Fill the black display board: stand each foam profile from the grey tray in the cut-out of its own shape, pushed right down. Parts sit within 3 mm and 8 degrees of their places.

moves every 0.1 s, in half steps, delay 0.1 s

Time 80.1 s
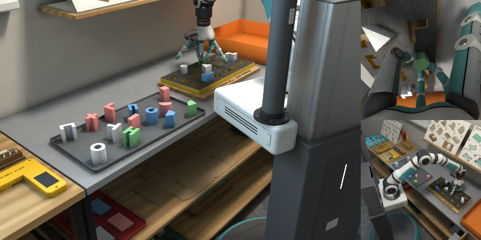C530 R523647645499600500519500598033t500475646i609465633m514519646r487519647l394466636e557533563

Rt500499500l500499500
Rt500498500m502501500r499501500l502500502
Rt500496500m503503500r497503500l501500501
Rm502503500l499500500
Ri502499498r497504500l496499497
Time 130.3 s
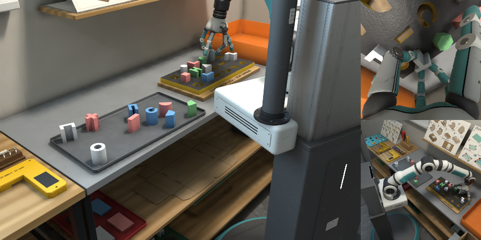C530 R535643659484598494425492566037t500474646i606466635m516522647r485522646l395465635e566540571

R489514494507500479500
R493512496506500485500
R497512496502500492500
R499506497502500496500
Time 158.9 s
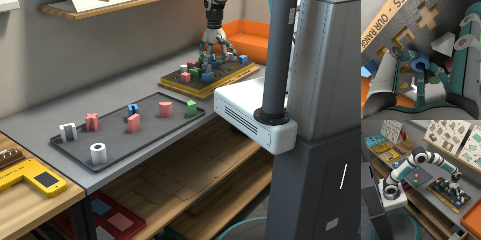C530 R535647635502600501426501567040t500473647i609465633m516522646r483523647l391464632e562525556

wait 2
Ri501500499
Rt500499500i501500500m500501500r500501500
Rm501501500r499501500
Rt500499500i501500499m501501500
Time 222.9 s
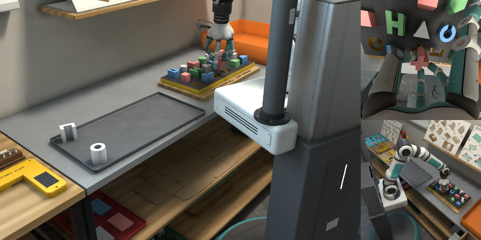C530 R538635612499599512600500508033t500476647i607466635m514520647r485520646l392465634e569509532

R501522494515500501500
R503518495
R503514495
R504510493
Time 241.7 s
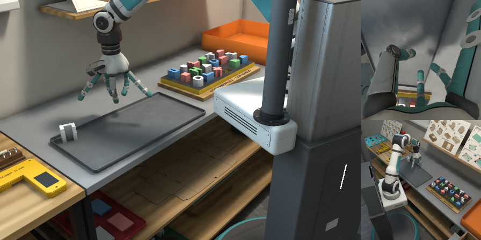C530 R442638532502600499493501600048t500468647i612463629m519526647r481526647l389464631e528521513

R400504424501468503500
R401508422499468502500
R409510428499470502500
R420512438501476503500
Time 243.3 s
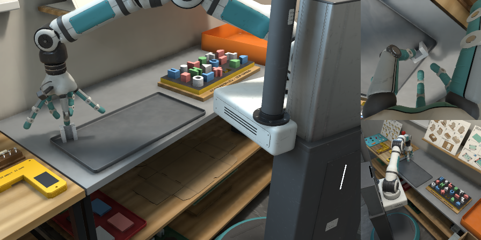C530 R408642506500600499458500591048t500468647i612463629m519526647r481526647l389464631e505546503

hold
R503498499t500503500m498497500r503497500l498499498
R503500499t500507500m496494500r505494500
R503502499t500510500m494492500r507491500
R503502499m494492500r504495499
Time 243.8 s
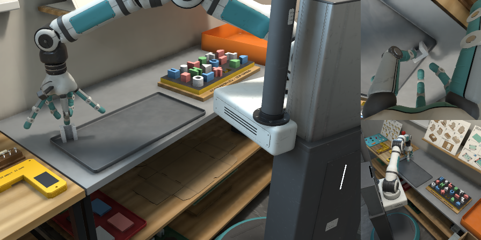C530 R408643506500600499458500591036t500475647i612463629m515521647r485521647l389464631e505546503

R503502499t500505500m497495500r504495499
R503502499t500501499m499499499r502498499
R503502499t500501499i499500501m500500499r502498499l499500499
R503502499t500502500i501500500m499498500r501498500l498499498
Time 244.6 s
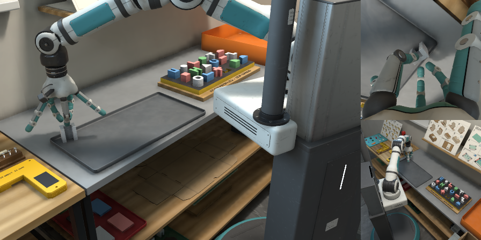C530 R408645506500600499458500591024t500480647i610464632m511516646r488516646l389464631e504547503

R503516499i502499498r501500500l499499499
R503516499i503499497l497499497
R503510499i503499497
R503504499
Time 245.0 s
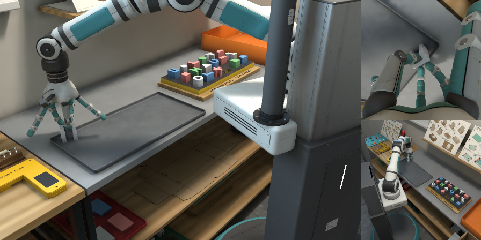C530 R408649506500600499458501591022t500481646i610464632m511515647r489515646l389464631e503549503

R503500499
R503500499i503499497
hold
hold
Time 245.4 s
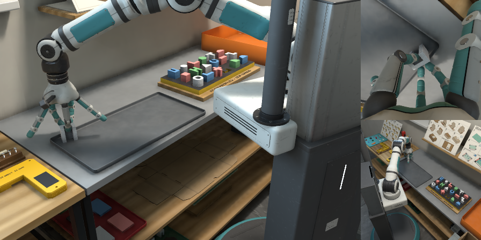C530 R408650506500600499458500591022t500481646i611464631m511515647r489515646l389464631e503549503

Rt500501500i502500498m499499500r500499500l498499498
Rt500504500m497496500r502496500
Rt500505500
Rt500505500m497496500r503496500
Rt500505500m497496500r503496500
Rt500499500m497496500r503496500
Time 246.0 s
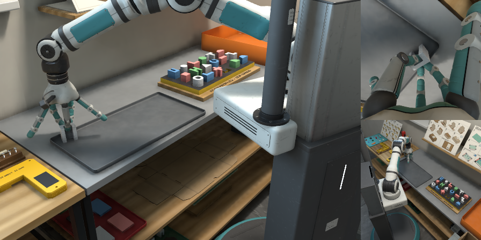C530 R408650506500600499458500591013t500486647i610465632m508512647r491512646l387463629e503549503

Rt500502499i502499498m499498499r501499499
Rt500503498i501499499m499498498l502501502
R503496499t500505498i500499500m499498498r501499499l503501503
R503486499i499500500
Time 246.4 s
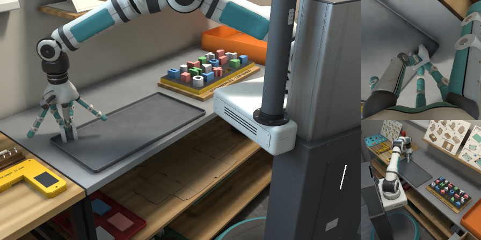C530 R408650506500600499458500591011t500486647i610464632m507510647r492511647l388464630e503549503

R503474499i499501501r501498499l502501502
R503458499
R503446499i497501503r501497499
R503438499i497501502
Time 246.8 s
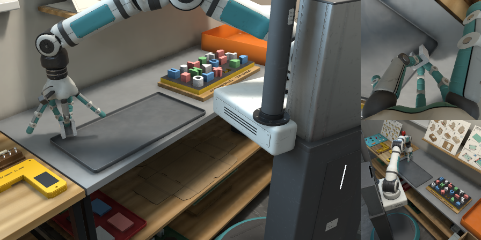C530 R408645506500600499458500591010t500487647i609465632m507510647r492511647l390465632e504547503

R503440499i499500501
R503454499
R503468499
R503484499
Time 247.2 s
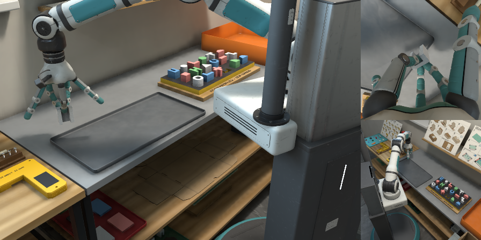C530 R408633506500600499458500591010t500487647i606465635m507510647r492510647l391465633e507543502

hold
hold
hold
hold
R515496510501506498500
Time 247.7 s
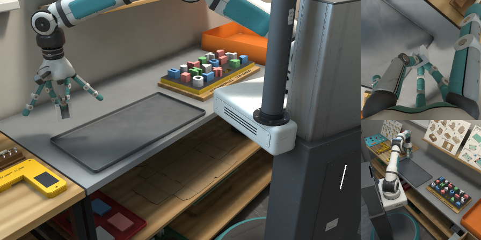C530 R408631506500600499458500591010t500487647i608465634m507510647r492510647l391465633e507543502

R529494522501514498500
R550490538500524500500
R569488553500536500500
R585488566500544500500
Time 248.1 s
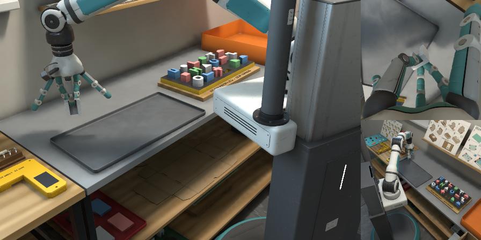C530 R415630512501600500471500596010t500487647i608465634m507510647r492510647l391465633e511537504

R593492573500548500500
R594494574501550498500
R594496574499550497500
R594496574499550497500
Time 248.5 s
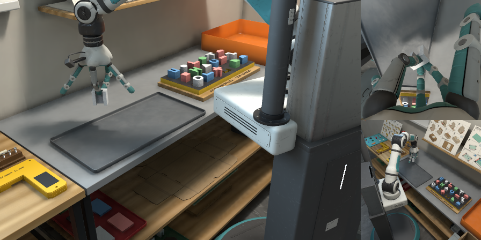C530 R438629531501600499513501599010t500487647i608465634m507510647r492510647l391465633e527522512

R594496574501550498500
R594498574501550498500
R594498574501550498500
R595498572501548498500
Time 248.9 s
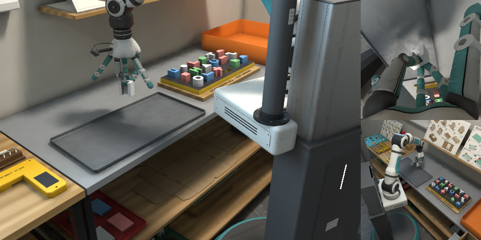C530 R455629546501600498545501589010t500487647i608465634m507510647r492510647l391465633e536516515

R594498571501548498500
R594496571501550498500
R593496573501550498500
R594498571501550498500
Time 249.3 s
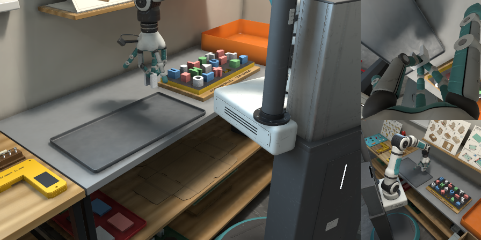C530 R476629562500600498576501566010t500487647i608465634m507510647r492510647l391465633e548511519

R592498570499550497500
R592498570501550498500
R592498570501550498500
R592498570501548498500
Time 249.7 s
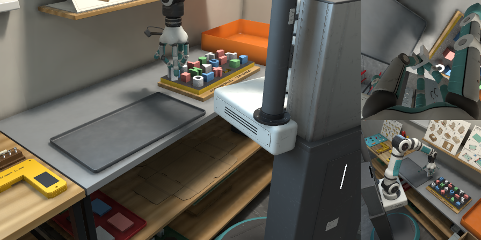C530 R498629581500600497596501527010t500487647i608465634m507510647r492510647l391465633e558508523

R591498572501548498500
R591498572501550498500
R591498572501550498500
R589498571502550496500
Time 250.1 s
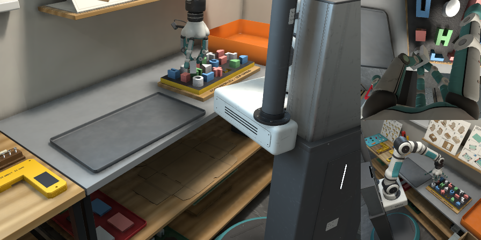C530 R518629597500600497599500489010t500487647i608465634m507510647r492510647l391465633e563509528

R589500571502550496500
R589504571501550498500
R589508571501548498500
R581510564503544499500
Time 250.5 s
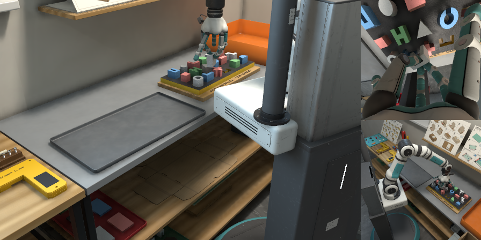C530 R535630611500600497590499456010t500487647i608465634m507510647r492510647l391465633e567510534

R570510556503538499500
R552508539501528498500
R532506524501518498500
R515502510
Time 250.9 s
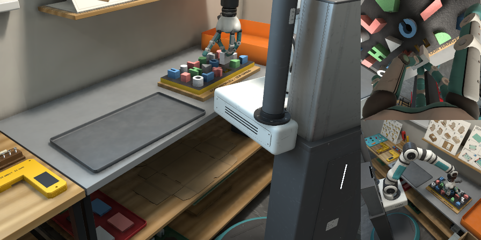C530 R548632622499600497576499435010t500487647i608465634m507510647r492510647l391465633e570513541

hold
hold
R501498498500500500500
hold
R502502496505500498500
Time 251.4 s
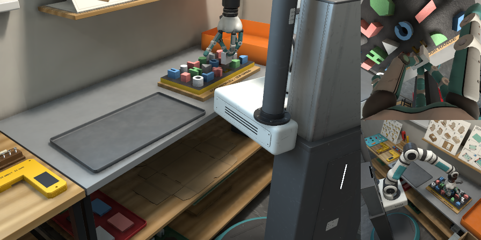C530 R549632623500600498574499433010t500487647i608465634m507510647r492510647l391465633e571514542

R501506494513498498500
R499512493517498498500
R499520493521500495500
R501522494519502494500
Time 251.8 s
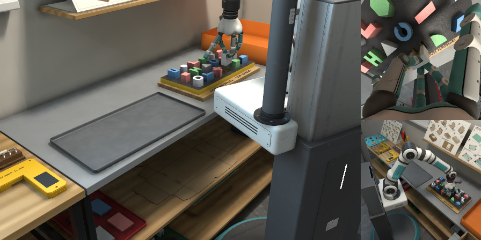C530 R549635623501600507575504434010t500487647i608465634m507510647r492510647l391465633e570512538

R499520493515500497500
R501518494
R503514495
R503510495
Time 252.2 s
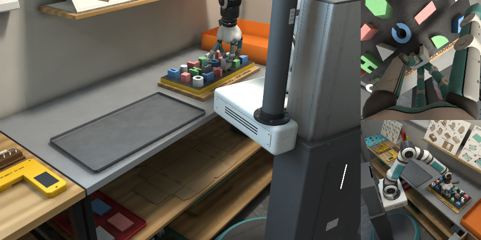C530 R549639622503599516575508434010t500487647i608465634m507510647r492510647l391465633e570511537

R502508492
R500506491
R502502492
R502502496
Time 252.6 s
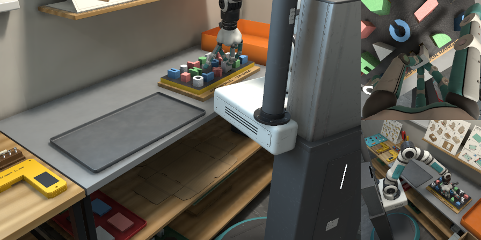C530 R549641620503599516575508434010t500487647i608465634m507510647r492510647l391465633e570511538

R503504499
R503508504492500502500
R504508509484500505500
R504512514479500505500
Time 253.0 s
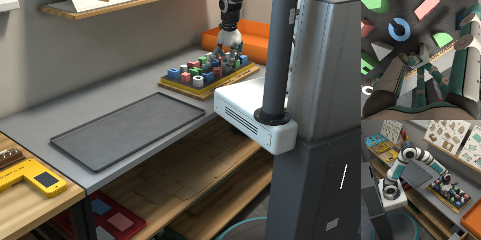C530 R549643621502599512575506434010t500487647i608465634m507510647r492510647l391465633e569513541

R502516513477500506500
R502514508484500505500
R503510504492500502500
R503504499
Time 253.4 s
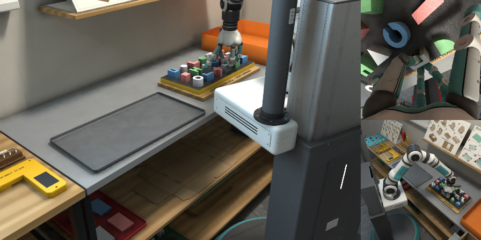C530 R549646623499600498575499434010t500487647i608465634m507510647r492510647l391465633e569518549

hold
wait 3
R501500498t500502499i501500499r502498498
R501502498
hold
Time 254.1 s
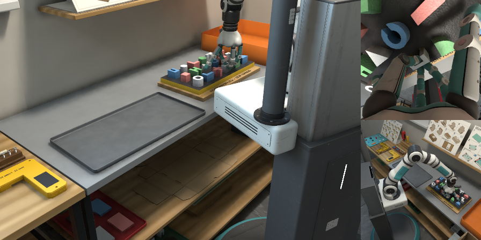C530 R549647623499600498575499434009t500488646i607465635m507510647r492510646l391465633e569518549

hold
Ri502499498
Rt500501500i501500499m500499500r500499500
Rt500499500m500501500r500501500
Ri501500499m501501500
Rt500499500r499501500
Rt500499500m501501500r499501500
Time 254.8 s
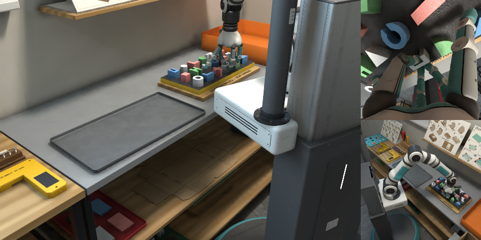C530 R549647623499600498575499434012t500486647i603467638m508511647r492511646l391465633e569518549

Rt500496500m502503500r498503500
Rm502503500r498503500
Ri506498495m502503500l499500499
Ri508497493l498499498
R501494498i507497494l497499497
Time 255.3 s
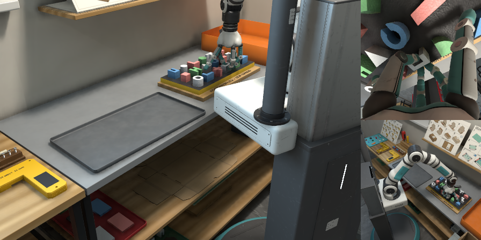C530 R549647623499600498575499434019t500483647i603467638m510514647r490514646l391465633e569518549

R501482498i507498494
R500468496500498500500i506498494l496499496
R492462485500490500500i504499496
R481468467500476500500i503499497
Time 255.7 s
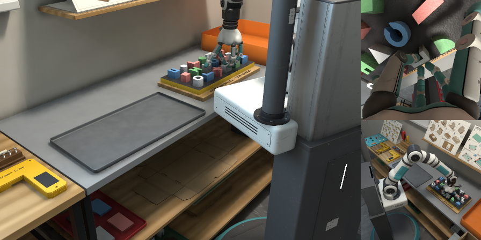C530 R549643623499600498575499434020t500482647i610464632m510515647r490514646l390465632e569517547

R469478444502460501500i502499498l496498496
R458486425502446501500
R452492417499438502500i504499496
R451498414499436502500
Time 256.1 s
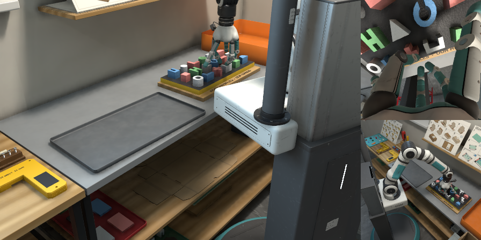C530 R541638609500600499593500464020t500482647i610464632m510515647r490514646l388464630e568510535

R449500413499436502500l499500499
R450498412499436502500
R452498413501436503500
R452498413499436502500
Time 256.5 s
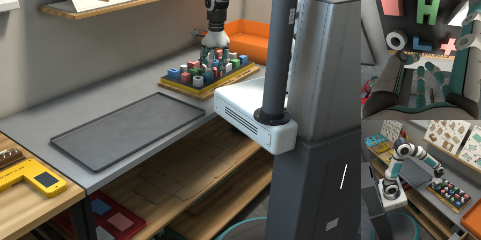C530 R531638592500600499600500507020t500482647i611464631m510515647r490514646l388464630e567507526

R449498413499436502500l498499498
R449498413499436502500
R450498412499436502500
R452498413499436502500
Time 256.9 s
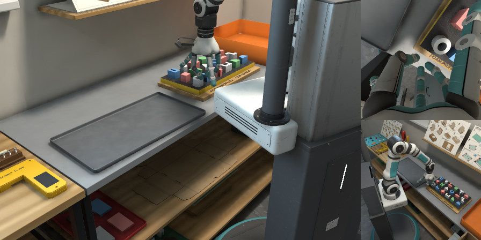C530 R520638572500600499584500554020t500482647i611464631m510515647r490514646l388463630e567505517

R452500413499436502500
R449500413499436502500
R449498413499434502500
R449498413497434501500
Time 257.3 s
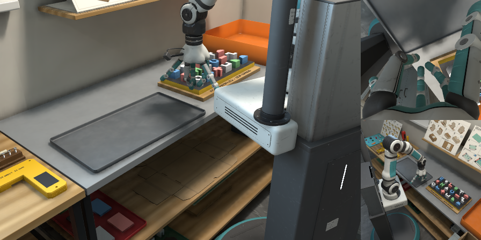C530 R507638550501600500542499591020t500482647i611464631m510515647r490514646l387463629e567504509

R449498413497436501500
R449498413499436502500
R449500413499436502500
R449502413497436501500
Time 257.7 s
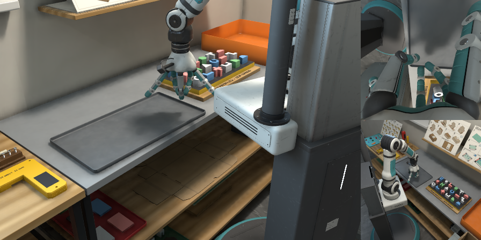C530 R498638533501600501499499600020t500482647i611464631m510515647r490514646l387463629e565504506

R449506413497436501500
R450510416497438501500
R453512423497442501500
R459514433499450502500
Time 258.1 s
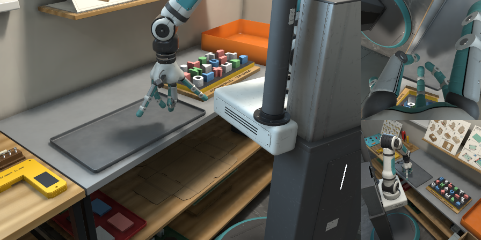C530 R485640512501600501447500585020t500482647i611464631m510515647r490514646l387463629e556506502

R469510452499464502500
R482506470497478501500
R493502487497488501500
R499500497
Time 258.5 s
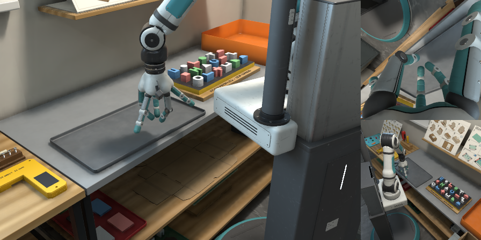C530 R480642502500600501429500570020t500482647i611464631m510515647r490514646l387463629e551507500

hold
hold
R500508500
R500520500
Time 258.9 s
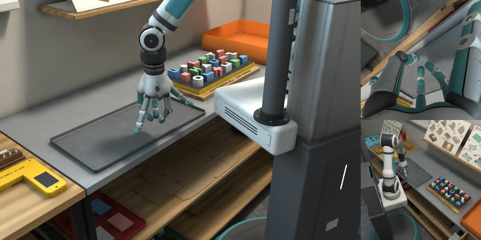C530 R480643502500600500427500569020t500482647i611464631m510515647r490514646l387463629e551507500

R502532501
R503542499
R503548499
R502546501
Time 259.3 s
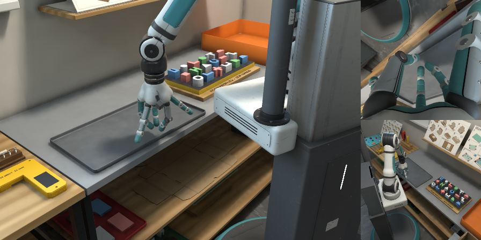C530 R479653502500600500427500569020t500482647i611464631m510515647r490514646l387463629e543510501

R502536501
R502522501
R503510499
hold
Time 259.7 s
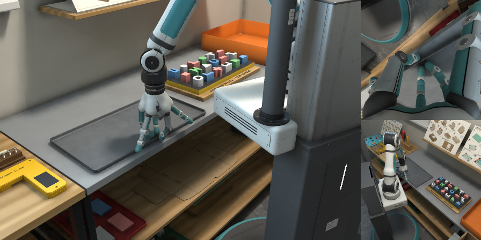C530 R479658502500600500427500569020t500482647i611464631m510515647r490514646l387463629e539513501

hold
hold
R502498501t500502500i502499498m499498500r501499500
Rt500505500m497496500r503496500
Rt500505500m497496500
